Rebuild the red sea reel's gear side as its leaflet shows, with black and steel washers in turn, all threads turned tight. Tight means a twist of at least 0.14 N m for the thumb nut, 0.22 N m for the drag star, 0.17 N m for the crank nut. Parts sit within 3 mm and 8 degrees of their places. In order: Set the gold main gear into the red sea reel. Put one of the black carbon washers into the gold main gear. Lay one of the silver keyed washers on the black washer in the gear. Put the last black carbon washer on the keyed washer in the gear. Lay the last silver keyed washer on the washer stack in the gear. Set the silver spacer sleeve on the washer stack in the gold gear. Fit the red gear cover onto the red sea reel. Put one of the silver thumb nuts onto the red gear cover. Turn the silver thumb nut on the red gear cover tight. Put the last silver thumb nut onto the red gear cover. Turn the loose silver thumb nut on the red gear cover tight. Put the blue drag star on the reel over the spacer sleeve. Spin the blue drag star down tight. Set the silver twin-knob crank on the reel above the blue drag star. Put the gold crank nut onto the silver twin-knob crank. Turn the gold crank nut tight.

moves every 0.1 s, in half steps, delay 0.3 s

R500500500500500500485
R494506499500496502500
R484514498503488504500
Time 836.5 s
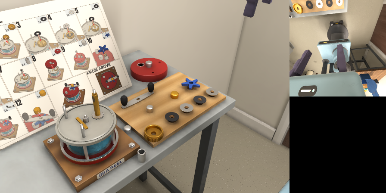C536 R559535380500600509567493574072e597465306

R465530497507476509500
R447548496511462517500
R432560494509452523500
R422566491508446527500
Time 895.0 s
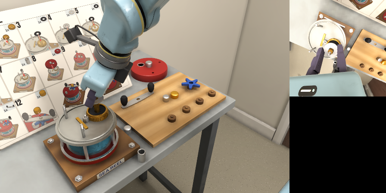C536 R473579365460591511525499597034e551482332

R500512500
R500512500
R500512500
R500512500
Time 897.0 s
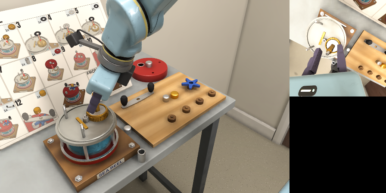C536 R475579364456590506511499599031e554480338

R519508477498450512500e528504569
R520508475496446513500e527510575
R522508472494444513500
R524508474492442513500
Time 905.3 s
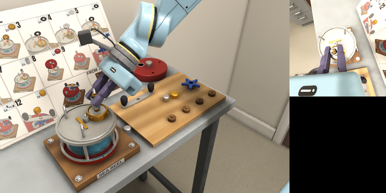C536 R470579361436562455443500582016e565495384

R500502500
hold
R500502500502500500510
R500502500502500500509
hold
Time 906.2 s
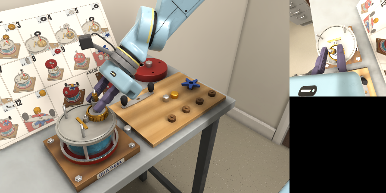C536 R470581361436562456443499582026e564496384

R501474504
R507458507
R516462524501492496500
R527480545507478491509
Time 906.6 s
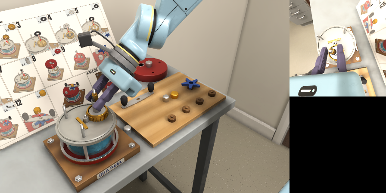C536 R470577361436562456443499582026e565494382

R532502566514466484500
R534520580519460481500
R535530588523454478500
R538532591525452480500
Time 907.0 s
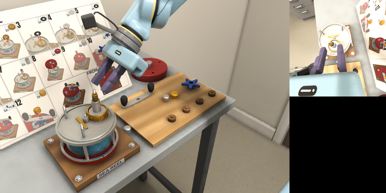C536 R475573370446569451432499573035e566490378

R538530593528452484500
R537530598530450485500
R537532600530448487500
R535532598531448489500
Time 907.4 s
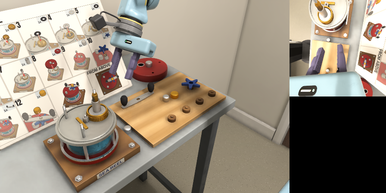C536 R483579390475583451411499545035e560498383

R536530602533448493500
R533528600534450497500
R533530600533450501500
R532530602533448505500e510520527
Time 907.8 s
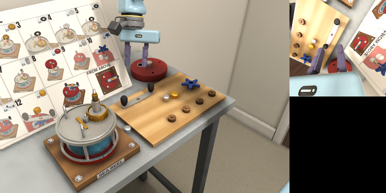C536 R491585411497594467400500508035e555506387

R526530595531452507500
R523530586527458508500
R517532560519468505500
R509530533511482504500
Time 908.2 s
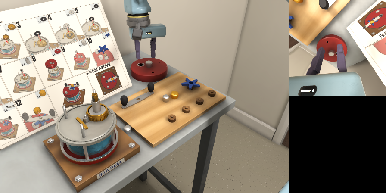C536 R497591433503599490404500471035e557511392

R502522514505492503500
hold
hold
hold
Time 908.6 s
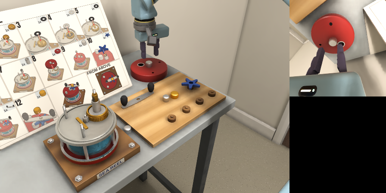C536 R500597442500600499410500457035e558513395

R500510500
R500522500
R500530500
R500530500
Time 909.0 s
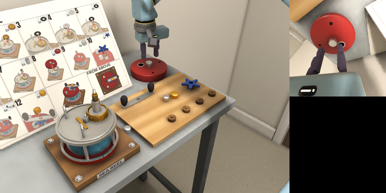C536 R500598442500600500410500457035e558514396

R502524500
R502514500
R502506502
hold
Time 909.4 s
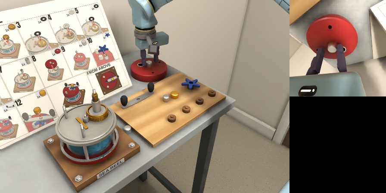C536 R500604442500600499410500456034e557516397

hold
R500500500502500500465
hold
R502500500
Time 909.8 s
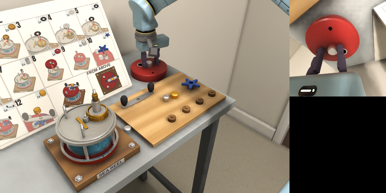C536 R500605442500600500410500457035e557517397

hold
hold
hold
hold
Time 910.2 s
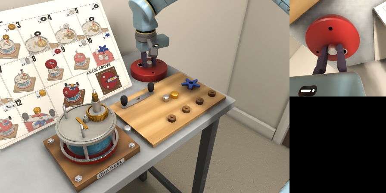C536 R500605442500600500410500457023e557516397

hold
R500486500
R500468498498504500500
R497438496500522500500
R494418489500540500500
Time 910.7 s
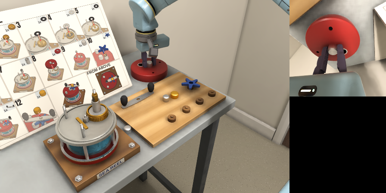C536 R500604442500600500410500457023e558516397

R488408472500556500500
R481414454500564500500
R474424435500568500500e492450447
R468438422500566500500
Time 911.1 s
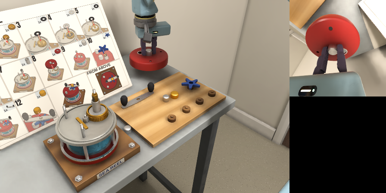C536 R499588439500600500402500483023e558508391

R465454414500562500500
R462462407500558500500
R464468406500556500500
R464472408498556500500
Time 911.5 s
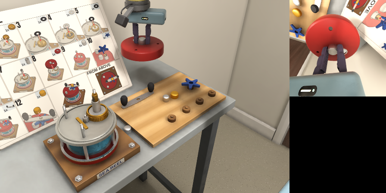C536 R493574423500600501405500532023e555497378

R462472407498556500500
R461472405500556498500
R463472402500556498500
R461472405500556500500
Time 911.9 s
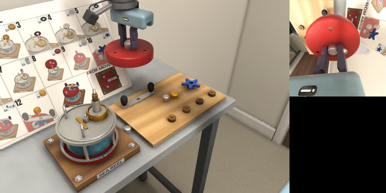C536 R485568403500600500427500568023e552491364

R462470407500556500500
R461472405500556500500
R464474406500554500500e487494451
R464478408500554500500
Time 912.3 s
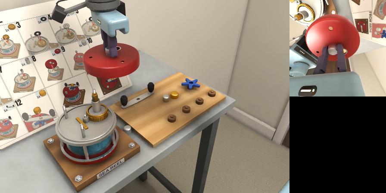C536 R476562382501600500461500592023e548488350

R471496428500544500500
R480518444500532500500
R490530471500518502500
R494530489500508502500
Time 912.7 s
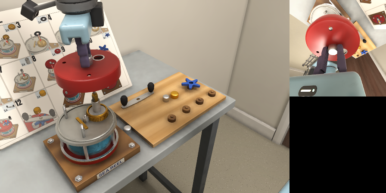C536 R469558363502600500499500600023e544488340

R498518498
hold
hold
R500502500
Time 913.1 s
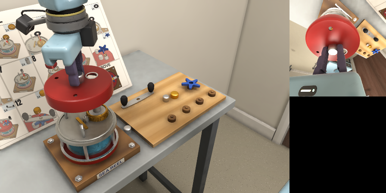C536 R467564359501600500508499600023e542489338

R500508500
R500516500
R500522500
R500534500
R500542500
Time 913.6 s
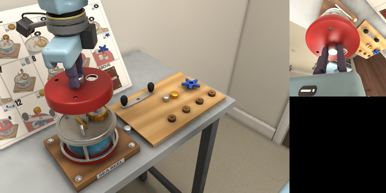C536 R467565359501600500507499600023e542490338

R500538500
R502526500
R502514500
hold
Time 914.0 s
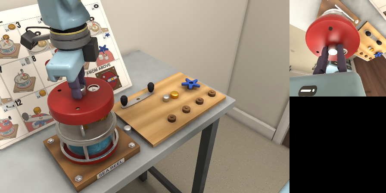C536 R467573359501600500507499600023e539492338

hold
hold
hold
R498500498
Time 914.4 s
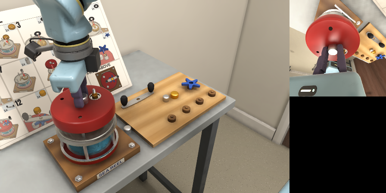C536 R467576359501600500507500600023e539492338

R498502498
R500506498
R502506500
R500504500
R500502500
R500502500
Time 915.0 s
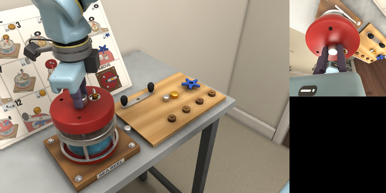C536 R467577359501600500507500600023e539493338

R500502500
R500502500
R500504500
R500508500
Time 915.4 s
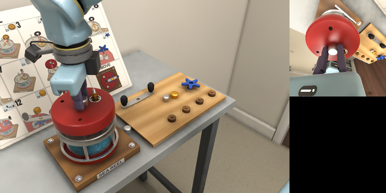C536 R467577359501600500507500600023e538493338

R500510500
R500512500
R500510500500500502500
R500510500
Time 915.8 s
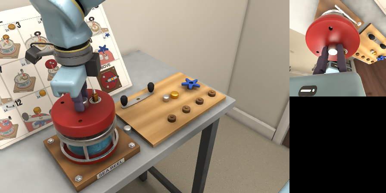C536 R467579359501600500507500600023e538493338

R500510500
R500512500
R500510500
R500498500
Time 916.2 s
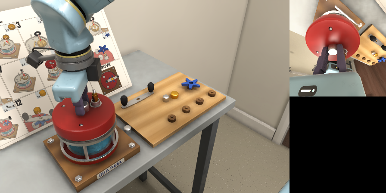C536 R467581359500600501507499600023e537494338

hold
hold
hold
hold
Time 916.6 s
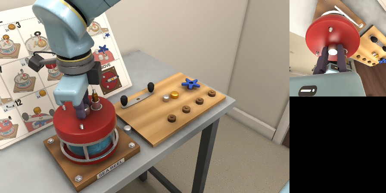C536 R467582359500600500507499600023e537494338

hold
R500500500500500500510
R500500500500500500509
hold
hold
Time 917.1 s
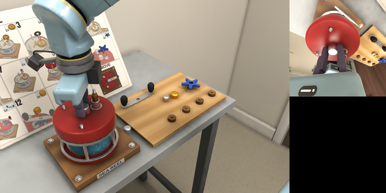C536 R467582359500600501507499600023e537494338

hold
R500496502
R501488504
R501472504500488498500
R500456502500468498500
